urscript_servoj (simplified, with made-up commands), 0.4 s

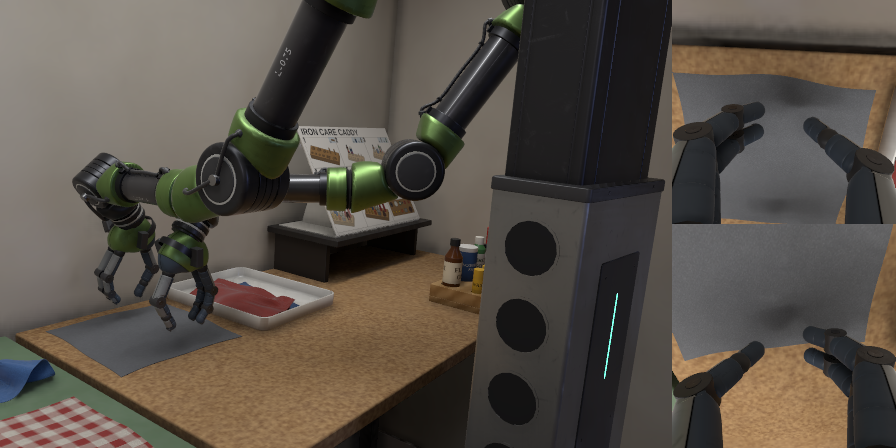R joints -46 25 63 31 -64 123, 448 228 856, 1 -3 -100, 9 -100 3, 36, tips 0 -27 146, 12 26 146, -12 26 146. L joints 9 23 67 39 -86 81, 633 245 857, 13 5 -99, 9 -100 -3, 37, tips 0 27 146, 12 -26 147, -12 -26 147. Torso joints 715. Base. Camera -419 752 1226, 69 -70 -19, -71 -71 6
right: servoj([-0.8046, 0.4375, 1.0959, 0.5424, -1.1180, 2.1414])
right: rq_move(182)
right: set_thumb([0.000, -0.027, 0.146])
right: set_index([0.012, 0.026, 0.146])
right: set_middle([-0.012, 0.026, 0.146])
left: servoj([0.1599, 0.3937, 1.1623, 0.6732, -1.4941, 1.4200])
left: rq_move(181)
left: set_thumb([0.000, 0.027, 0.146])
left: set_index([0.012, -0.026, 0.147])
left: set_middle([-0.012, -0.026, 0.147])
set_torso([0.715])
set_base([0.000, 0.000, 0.0000])

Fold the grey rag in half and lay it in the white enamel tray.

right: servoj([-0.8266, 0.4934, 0.9638, 0.5610, -1.0456, 2.1191])
right: set_thumb([0.000, -0.027, 0.145])
left: servoj([0.1915, 0.4168, 1.0862, 0.6720, -1.4834, 1.3704])
left: set_middle([-0.012, -0.027, 0.146])
set_base([0.000, 0.000, 0.0002])
